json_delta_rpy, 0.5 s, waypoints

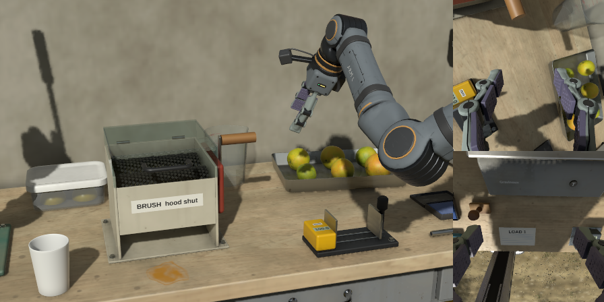R 640 -215 241, 0 0 -100, 0 -100 0, 106. L 604 456 270, 50 24 -83, 85 -34 41, 64. Camera -664 943 645, 92 -24 -32, -25 -97 -1

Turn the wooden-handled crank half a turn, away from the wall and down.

{"right": {"position": {"x": 0.1, "y": 0.1, "z": -0.1}, "rotation": {"roll": 0.0, "pitch": -0.1, "yaw": 0.0}}, "left": {"position": {"x": -6.3, "y": 78.8, "z": -4.3}, "rotation": {"roll": -4.2, "pitch": -10.0, "yaw": 22.0}}}
